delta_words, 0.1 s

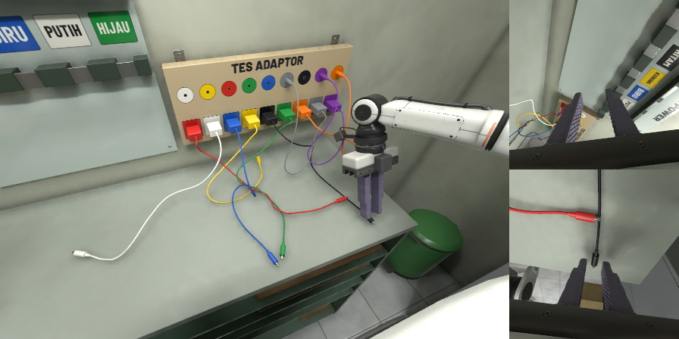R 303 467 342, 18 90 -40, 91 0 41, 26. L -491 255 169, 14 12 98, -56 -81 18, 40. Base. Head -22 43. Camera 500, 0 68 73, 100 0 0

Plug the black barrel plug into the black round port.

R down 13 away 1 tipaway 0 L right 0 B500500500 E500500
